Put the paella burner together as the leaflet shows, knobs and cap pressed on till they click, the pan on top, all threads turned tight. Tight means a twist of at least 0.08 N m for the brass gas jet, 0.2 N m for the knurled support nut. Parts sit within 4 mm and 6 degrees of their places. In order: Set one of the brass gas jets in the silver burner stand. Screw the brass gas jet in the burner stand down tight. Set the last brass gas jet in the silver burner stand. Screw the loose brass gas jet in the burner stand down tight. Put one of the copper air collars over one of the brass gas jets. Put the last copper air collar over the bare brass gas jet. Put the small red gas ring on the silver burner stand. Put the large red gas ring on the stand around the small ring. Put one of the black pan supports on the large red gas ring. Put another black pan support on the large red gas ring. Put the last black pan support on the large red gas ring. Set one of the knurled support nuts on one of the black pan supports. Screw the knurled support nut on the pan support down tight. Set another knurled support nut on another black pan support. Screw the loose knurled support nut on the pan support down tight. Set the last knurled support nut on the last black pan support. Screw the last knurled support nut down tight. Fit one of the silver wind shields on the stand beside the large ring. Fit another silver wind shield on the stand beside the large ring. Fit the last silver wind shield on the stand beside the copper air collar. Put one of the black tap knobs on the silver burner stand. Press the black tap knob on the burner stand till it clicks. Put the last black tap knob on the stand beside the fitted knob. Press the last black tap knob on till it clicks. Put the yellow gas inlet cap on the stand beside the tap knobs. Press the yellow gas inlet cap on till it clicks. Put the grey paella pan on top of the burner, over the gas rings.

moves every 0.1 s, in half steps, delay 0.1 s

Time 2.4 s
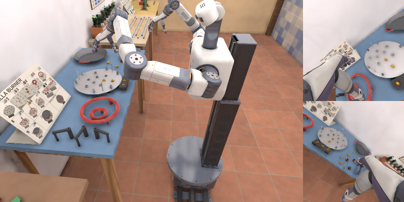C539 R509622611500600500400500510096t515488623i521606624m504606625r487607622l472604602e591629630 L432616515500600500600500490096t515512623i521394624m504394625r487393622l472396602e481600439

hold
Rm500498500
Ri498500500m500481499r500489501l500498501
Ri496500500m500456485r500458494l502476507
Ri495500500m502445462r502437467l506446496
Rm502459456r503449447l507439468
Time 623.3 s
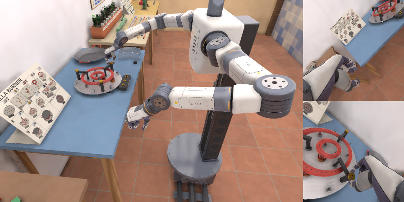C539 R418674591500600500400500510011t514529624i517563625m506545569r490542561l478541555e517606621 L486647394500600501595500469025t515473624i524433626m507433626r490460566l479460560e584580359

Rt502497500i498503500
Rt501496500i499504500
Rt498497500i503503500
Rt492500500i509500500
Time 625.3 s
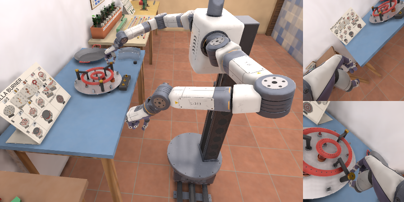C539 R418674591500600500400500510011t514529624i516563625m506545569r490542561l478541555e517606621 L486647394500600501595500469025t515473624i524433626m507433626r490460566l479460560e584580359

Rt502496500i499505500
Rt500496500i501504500
Rt493498500i506502500
Rt488502500i512498500
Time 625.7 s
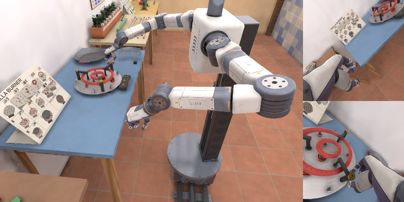C539 R418674591500600500400500510017t514525624i517568625m506545569r490542561l478541555e517606621 L486647394500600501595500469025t515473624i524433626m507433626r490460566l479460560e584580359

Rt485506500i513494500
Rt490508500i509493500
Rt498509499i502492499
Rt505510499i496490498
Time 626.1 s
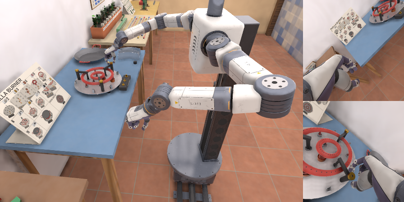C539 R418674591500600500400500510005t500532624i530560625m506545569r490542561l478541555e517606621 L486647394500600501595500469025t515473624i524433626m507433626r490460566l479460560e584580359

Rt508510498i494489497
Rt509506499i495493498
hold
Rt509506499i495494497
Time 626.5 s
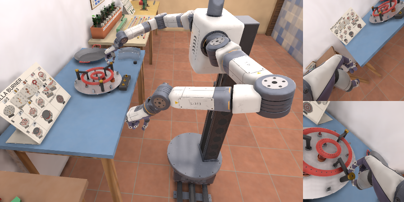C539 R418674591500600500400500510003t503534624i527559625m506545569r490542561l478541555e517606621 L486647394500600501595500469025t515473624i524433626m507433626r490460566l479460560e584580359

Rt510506499i495494497
Rt511506498i494494497
Rt511507498i494493497
Rt511508497i494492497
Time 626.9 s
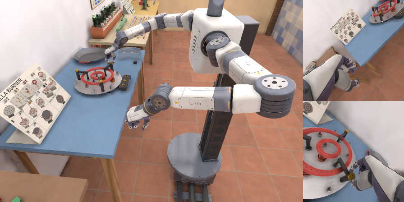C539 R418674591500600500400500510008t507531624i523562625m506545569r490542561l478541555e517606621 L486647394500600501595500469025t515473624i524433626m507433626r490460566l479460560e584580359

Rt510510497i495491497
Rt509511497
Rt504500500i498501500
Rt502497500i499504500
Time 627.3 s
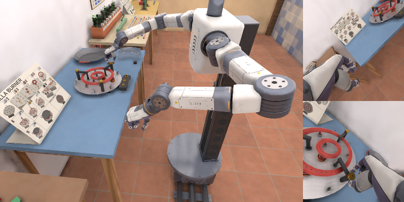C539 R418674591500600500400500510011t515528624i515564625m506545569r490542561l478541555e517606621 L486647394500600501595500469025t515473624i524433626m507433626r490460566l479460560e584580359

Rt500496500i500504500
Rt496497500i504503500
Rt490501500i510499500
Rt486505500i513495500
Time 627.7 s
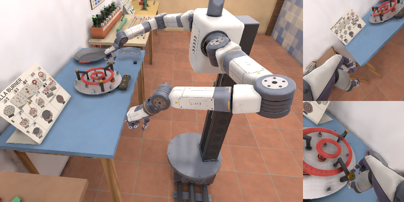C539 R418674591500600500400500510016t511525624i520567625m506545569r490542561l478541555e517606621 L486647394500600501595500469025t515473624i524433626m507433626r490460566l479460560e584580359

Rt488507500i512493500
Rt495508499i505493499
Rt502509499i498491498
Rt507511499i494490498
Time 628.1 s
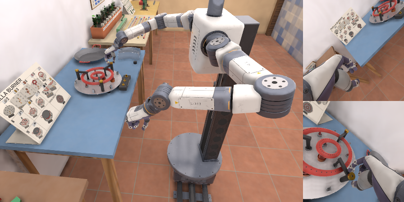C539 R418674591500600500400500510003t501534624i530559625m506545569r490542561l478541555e517606621 L486647394500600501595500469025t515473624i524433626m507433626r490460566l479460560e584580359

Rt509507499
hold
Rt509506499i496493497
Rt509506499i494494497
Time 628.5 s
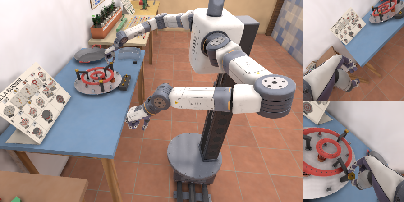C539 R418674591500600500400500510003t503534624i528558626m506545569r490542561l478541555e517606621 L486647394500600501595500469025t515473624i524433626m507433626r490460566l479460560e584580359

Rt510506498i493494497
Rt511507498i493494497
Rt511508497i494492497
Rt511509497
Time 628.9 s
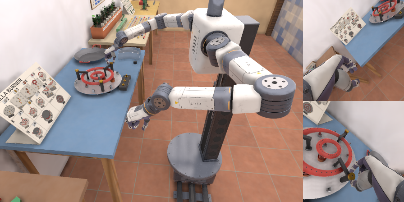C539 R418674591500600500400500510009t508530624i521562626m506545569r490542561l478541555e517606621 L486647394500600501595500469025t515473624i524433626m507433626r490460566l479460560e584580359

Ri497491497
Rt504501500i497500500
Rt503498500i498503500
Rt502496500i499504500
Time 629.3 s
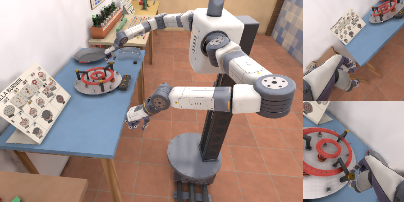C539 R418674591500600500400500510012t515528624i515565626m506545569r490542561l478541555e517606621 L486647394500600501595500469025t515473624i524433626m507433626r490460566l479460560e584580359

Rt499497499i502503499
Rt492499500i507501500
Rt487503500i513497500
Rt486507500i513494500
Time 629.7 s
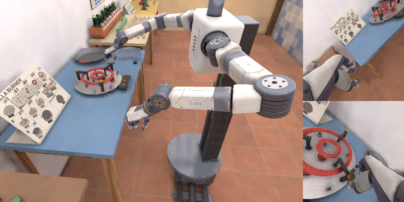C539 R418674591500600500400500510015t509526624i523567626m506545569r490542561l478541555e517606621 L486647394500600501595500469025t515473624i524433626m507433626r490460566l479460560e584580359

Rt491508500i508493500
Rt499509500i500492499
Rt506510499i495490498
Rt508510498i494490497
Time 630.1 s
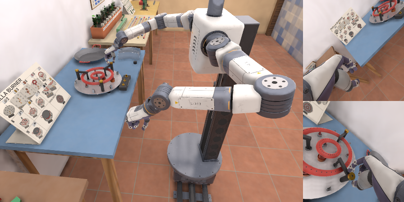C539 R418674591500600500400500510002t502534624i529558625m506545569r490542561l478541555e517606621 L486647394500600501595500469025t515473624i524433626m507433626r490460566l479460560e584580359

Rt509506499i496493498
Ri496493497
Rt509505499i495494497
Rt510506498i494494497
